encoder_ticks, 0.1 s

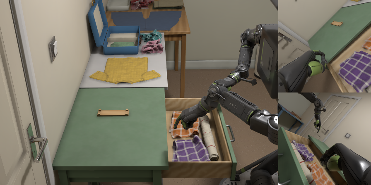R joints 0 68 -63 141 -56 -32 88, 286 -99 831, 48 38 -79, 59 53 61, 0, tips 15 42 124, 24 51 125, 6 50 126, -10 40 65, -22 39 59. L joints 62 66 -70 125 50 -68 52, 451 239 890, 0 0 -100, -99 16 0, 0, tips 32 -78 95, 28 -110 121, 5 -40 64, -10 -37 59, -22 -37 54. Torso joints 383. Base. Camera 588 1551 1828, 5 -87 -50, -100 -4 -3
2052,2820,1328,3656,1411,1679,3048,0,15,42,124,24,51,125,6,50,126,-10,40,65,-22,39,59,2758,2803,1255,3466,2615,1280,2644,0,32,-78,95,28,-110,121,5,-40,64,-10,-37,59,-22,-37,54,383,0,0,2048

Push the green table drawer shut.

1899,2770,1341,3600,1093,1612,3229,0,15,47,122,23,48,124,6,47,124,-10,40,63,-21,40,56,2758,2803,1255,3467,2614,1280,2645,0,33,-78,95,28,-110,121,5,-40,64,-10,-38,59,-22,-38,54,383,0,0,2048
